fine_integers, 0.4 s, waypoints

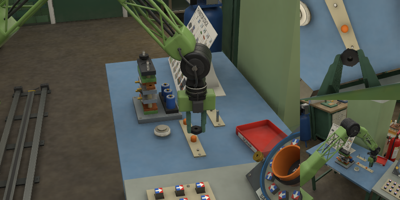R 880 -287 75, 0 1 -100, 99 -12 0, 34. Base. Camera 592 -1400 793, 11 88 -46, 99 -15 -5
87996,-28663,7501,-23462,-20824,-47,3375,0,0,0

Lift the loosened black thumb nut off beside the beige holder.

88370,-29673,5840,-24384,-19779,12,0,5,3,1
